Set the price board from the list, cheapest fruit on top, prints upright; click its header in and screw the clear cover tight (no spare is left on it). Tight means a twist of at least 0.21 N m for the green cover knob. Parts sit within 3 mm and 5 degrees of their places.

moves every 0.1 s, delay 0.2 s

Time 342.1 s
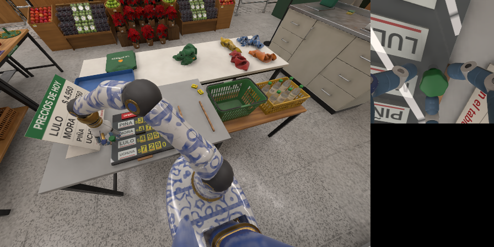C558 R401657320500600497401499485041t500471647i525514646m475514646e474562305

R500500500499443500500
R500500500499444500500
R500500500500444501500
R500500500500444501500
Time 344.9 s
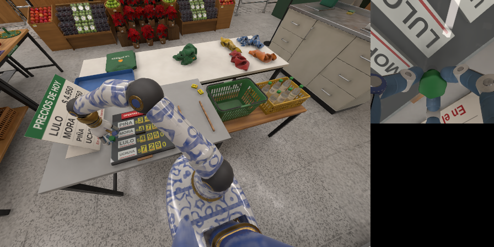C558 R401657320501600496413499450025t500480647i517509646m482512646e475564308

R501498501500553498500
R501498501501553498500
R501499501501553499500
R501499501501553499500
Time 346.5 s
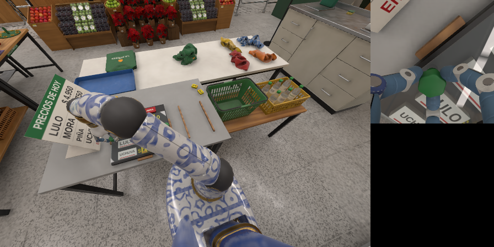C558 R400657320500600497586502552025t500479647i518509646m483511647e468562288

R502498499500532499500
hold
Ri480492489m522488487
hold
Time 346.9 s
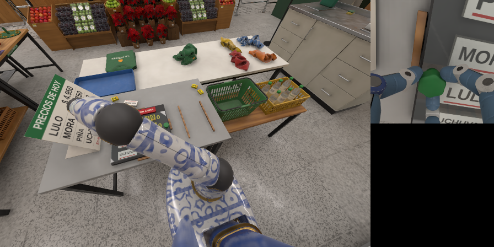C558 R400657321500600497600500497025t500479647i517509646m482511647e466563284

R501499500500500500500
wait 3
R501499500500500500500
hold
hold
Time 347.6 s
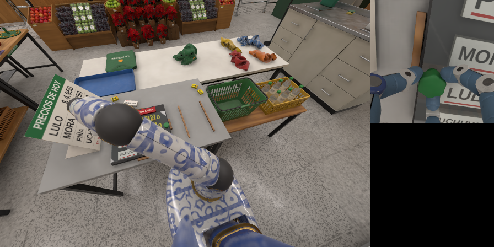C558 R400657321500600497600500496025t500479647i517509646m482511647e465563284

Ri481491490m523488486
Ri482492491m522488487
R501499499500499500500t500509496i491496496m511494495
R502498499500497499500t500499500i499500500m500500501
R502498499500491499500i501500500m499501500
R502499499500484500500t500499500i501501500m499501500
R501499499500471501500t500499499i501501499m498501499
R500500499500456501500t500498500i503502500m497502500
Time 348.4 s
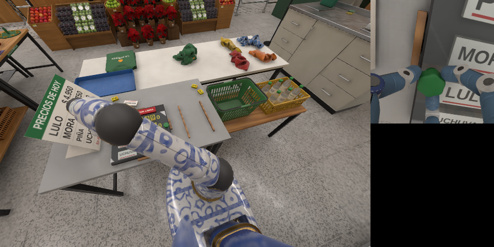C558 R401657321501600497600499502028t500477647i518510646m481512648e466563284

R500500500500446501500t500494499i506504500m495503499
R500500500499443501500t500495500m496502500
R500499500499443501500t500497500m497501500
R500499500500444502500
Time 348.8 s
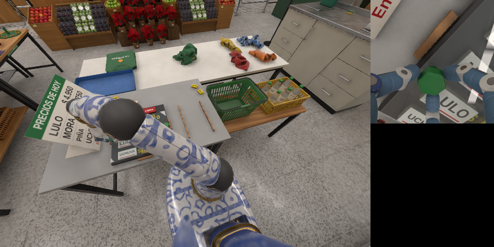C558 R401657320501600498582501557035t500474647i522512646m478514647e467561288

R500500500500444502500
R501500500500443501500i500500501
R500500501500443501500
R500500500500444501500
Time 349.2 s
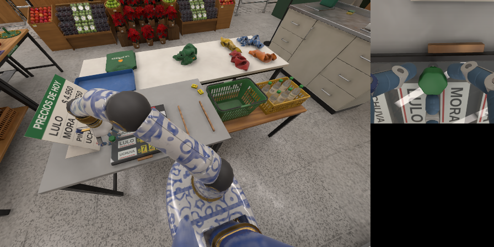C558 R401657320500600497514503599042t500471647i525514646m475514647e470561293

R500500500500444501500
R500500500499444501500
R500500500499443501500
R501500501500443501500
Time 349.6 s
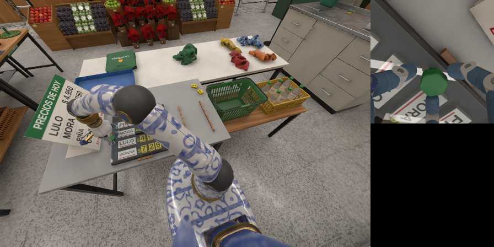C558 R401657320500600498436502577042t500470647i525514647m475514647e472561298

R501500500500444501500
R500500500500444501500
R500500500500443501500
R500500500500443501500
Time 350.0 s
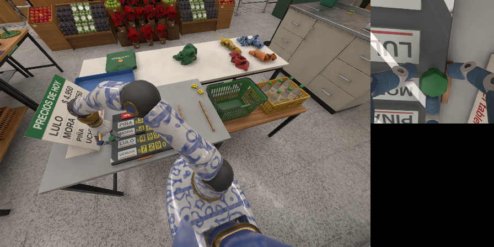C558 R401657320500600497400500504042t500470647i525514647m475514647e474562304

R500500500500444501500
R500500500500444501500
R500500500500443501500
R500500500500443501500
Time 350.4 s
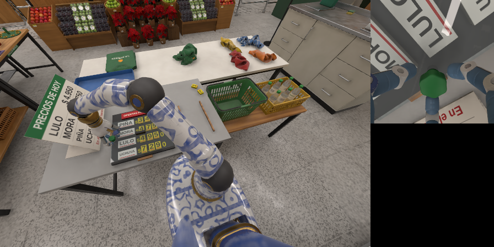C558 R401657320500600496430497429042t500470647i525514647m475514647e476564309

R500500500500444501500
R500499500500444501500
R500500500500444501500
R500500500500444501500
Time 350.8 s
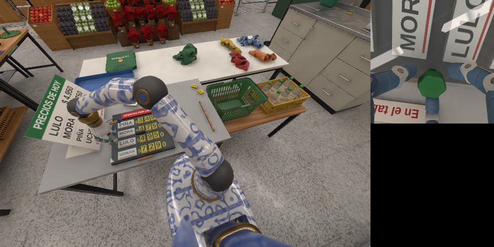C558 R401657320500600496505496400042t500470647i525514647m475514647e477567314

R500500500500458501500
R500500500500480500500
R500500500500495500500
hold
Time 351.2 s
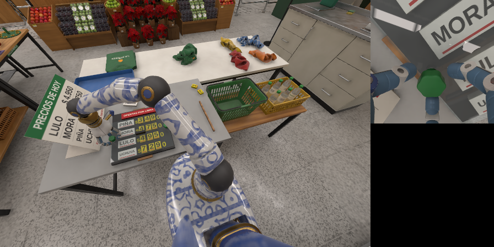C558 R401657320500600497572497431042t500470647i525514647m475514647e478570319

Rt500501500i499499500m501500500
R501500500500501500500t500507500i495497500m505497500
R501500500500503500500t500511500m509495500
R500499500500506500500t500506500i495497500m505497500
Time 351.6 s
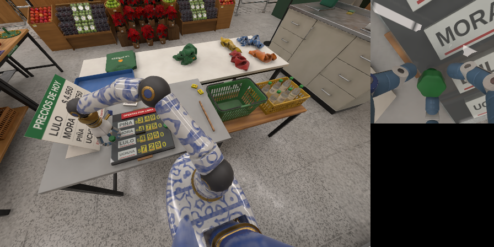C558 R401657321501600497575497434041t500471647i524514647m476514647e478570319

R500499500500510500500t500505500i495497500m505497500
R500500500500523499500t500503499i498499499m503498499
R501500500500540499500t500509496i491495495m511493495
R501500500500550499500t500515493i484491491m517488490
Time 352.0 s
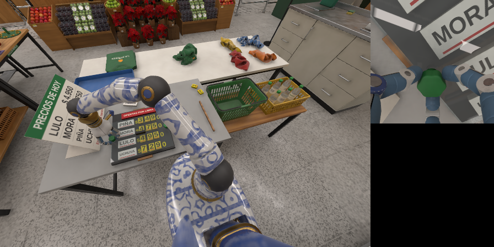C558 R401657321500600497566497425027t500478647i518510647m481512647e478570319

R501499500500553499500t500516492i483490490m519487488
R501499500501553499500t500517492i482490490m520486488
R501499500501553499500m520486487
R501498500500553499500t500517492i482489489m520485487
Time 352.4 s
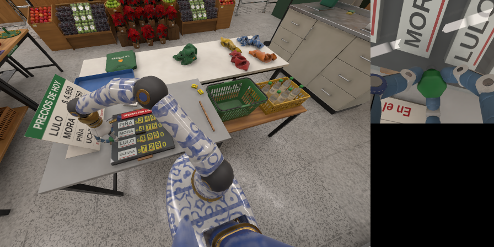C558 R401657320500600496500496400024t500480646i517510646m483511646e477567315

R501498500500553499500
R501498500500553498500
R501498500500553498500
R501498500500553499500
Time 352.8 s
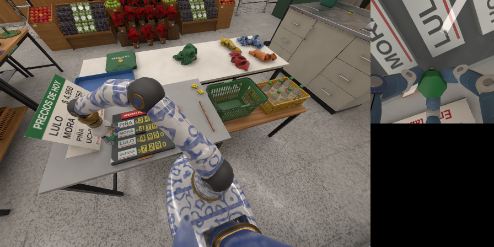C558 R401658320500600497430498429023t500481646i517510646m483512646e476564309

R501498500501553499500
R501498501501553498500
R501498501500553498500
R502498501500553499500
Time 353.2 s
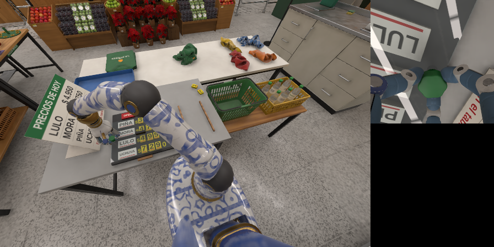C558 R401658320501600497400500498023t500481646i517510646m483512646e474563304

R502498500501554499500i480490489m519484487
R502498500501554499500
R502498500500553499500i480491489m518483488
R502498500500553498500
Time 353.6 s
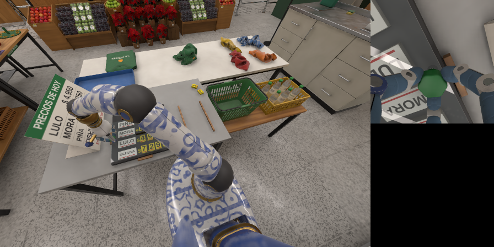C558 R401658320501600497428503570023t500481646i518509646m484512646e472562299

R502498500500553498500
R502498500500553498500
R502498500500553499500
R502498500501553498500
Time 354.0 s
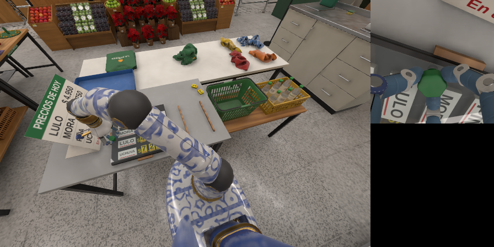C558 R401658320501600496498504600023t500480647i518509646m484511646e470562294

R502498500501553498500
R502498499500553498500
R502498499500553499500
R502498499500553499500t500518491i480492490m517484488
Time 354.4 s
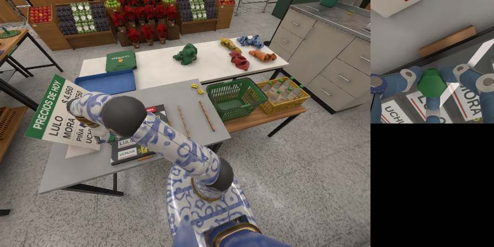C558 R401658321501600497569502573023t500480647i517509645m484511646e468562290

R502498499501553498500
R501498500500540498500
R501498500500519499500i479495490m515482488
R501499500500500500500i477496490m514480488
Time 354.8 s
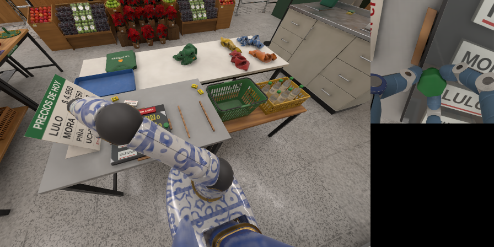C558 R401658320501600496600500506024t500479647i519507646m485512646e466563285

hold
hold
hold
Rt501519491i477497490m513479488
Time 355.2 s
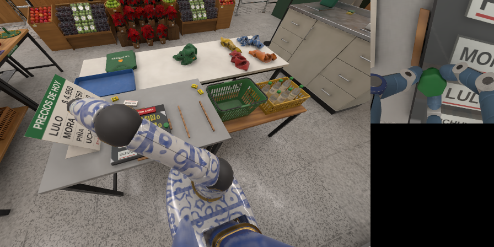C558 R400658320501600497600500502024t500479647i519507646m485512646e465563284

hold
R501499500500504500500
R501499500500510500500
R501499500500511500500
Rt501519491i477499490m512478488
hold
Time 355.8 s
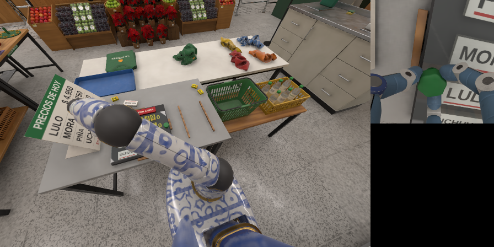C558 R400658320500600497600500496024t500479647i519507646m485512646e465563284

hold
Rt501513494i484498494m509484492
Rt500504498i495500498m502495498
Rt500499500i500501500m499500500
Rt500499500i501501500m499501500
Rt500499500i501502500m498501500
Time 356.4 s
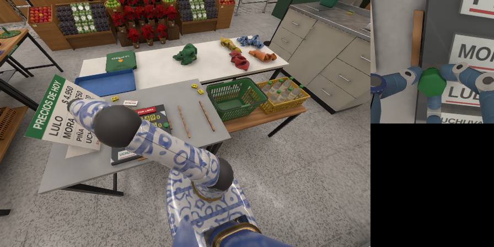C558 R400658320500600497600500492025t500479647i520507646m485512646e465563283

Rt500498500i501502500m498501500
Rt500495499i504504500m494502500
Rt500495499i503504500m494502500
Rm495501500
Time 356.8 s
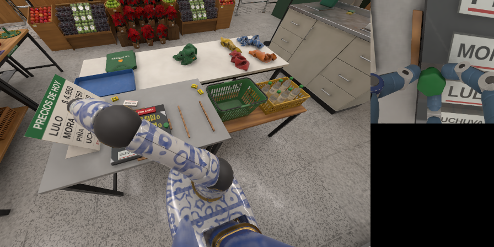C558 R401658320500600497600500491031t500475647i522509646m482513646e465563283

Rt500499500i501503500m497500500
Rt500501500
R500497500
R500494500
R500489500
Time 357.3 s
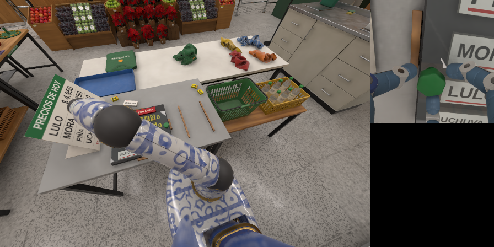C558 R401658320500600497600499491040t500471646i524513646m476514646e465563283

R500487500
hold
R500498500
hold
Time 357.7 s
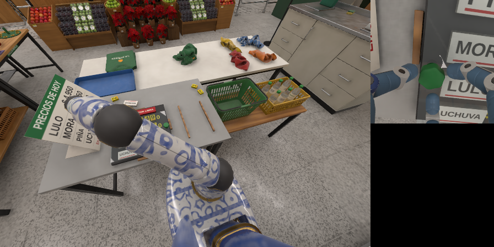C558 R400654320500600497600500491040t500472646i525514646m476514646e466562283

hold
R505489498t500496500i503502500m496502500
R511478496t500490500i508505500m491504500
R524472490t500486500i512507500m487507500
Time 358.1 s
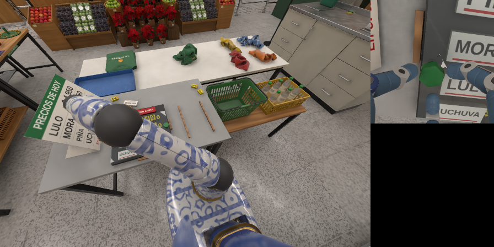C558 R401653320500600497600499491040t500472646i525514646m476514646e466562283

R535471485
R543470482499500499500
R547471481t500498500
R547475481
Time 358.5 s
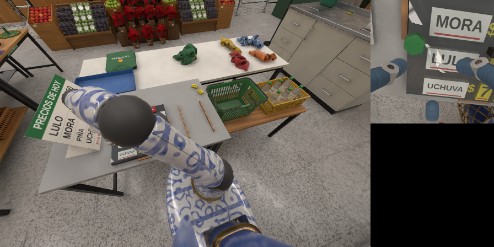C558 R412641316499600497600500491067t500458646i536520646m464521646e476551279

R546478481
R539487484
R529496488
R516500494
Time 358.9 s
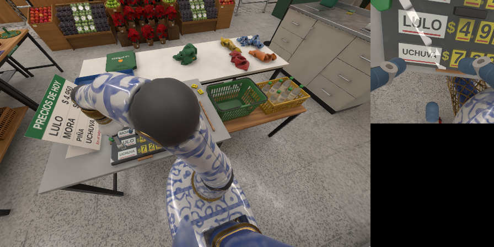C558 R431631308499600496600500491070t500457646i537521646m463522646e495539274

hold
hold
R500500500
hold
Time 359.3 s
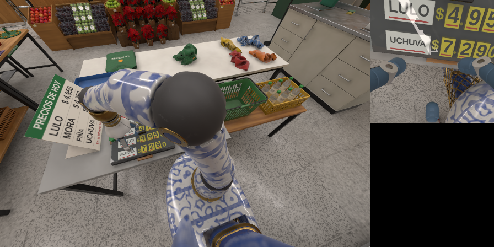C558 R437631306500600496600499491070t500457646i537521646m463522646e503536273

hold
hold
hold
hold
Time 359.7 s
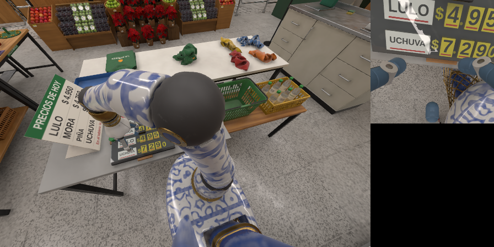C558 R437631306501600496600499491070t500457646i537521646m463522646e503536273

hold
hold
hold
hold
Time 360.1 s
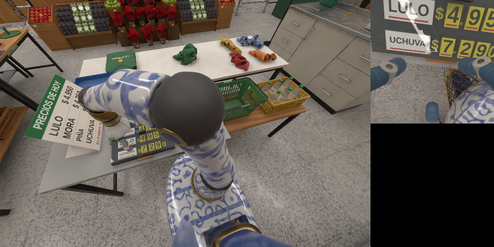C558 R437631306501600496600499491070t500457646i537521646m463522646e503536273

done
